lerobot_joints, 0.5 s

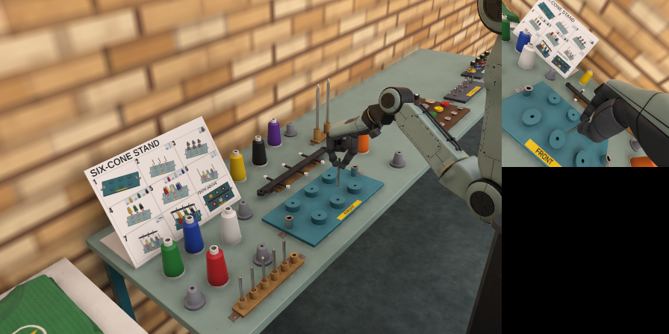R joints -5 -12 129 19 -78 -25, 459 121 981, 7 5 -100, 83 54 9, 0, tips 19 45 148, 22 67 150, 8 53 76, -14 51 67. Torso joints 774. Base. Camera -505 753 1667, 80 -29 -52, -38 -92 -7
{"j1.pos": -5.4, "j2.pos": -12.5, "j3.pos": 128.6, "j4.pos": 18.8, "j5.pos": -78.1, "j6.pos": -25.1, "grip.pos": 0, "thumb_x.pos": 19.4, "thumb_y.pos": 44.9, "thumb_z.pos": 148.2, "index_x.pos": 21.9, "index_y.pos": 66.5, "index_z.pos": 149.9, "middle_x.pos": 8.1, "middle_y.pos": 53.4, "middle_z.pos": 76.1, "ring_x.pos": -13.6, "ring_y.pos": 50.8, "ring_z.pos": 67.3, "t1.pos": 773.6, "forward.pos": 0.0, "left.pos": 0.0, "turn_left.pos": 0.0}

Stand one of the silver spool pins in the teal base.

{"j1.pos": 11.5, "j2.pos": -6.3, "j3.pos": 119.8, "j4.pos": 31.4, "j5.pos": -84.9, "j6.pos": -45.4, "grip.pos": 0, "thumb_x.pos": 20.5, "thumb_y.pos": 53.8, "thumb_z.pos": 145.6, "index_x.pos": 23.6, "index_y.pos": 58.2, "index_z.pos": 146.8, "middle_x.pos": 8.1, "middle_y.pos": 53.4, "middle_z.pos": 75.9, "ring_x.pos": -13.6, "ring_y.pos": 50.5, "ring_z.pos": 67.9, "t1.pos": 773.6, "forward.pos": 0.0, "left.pos": 0.0, "turn_left.pos": 0.0}
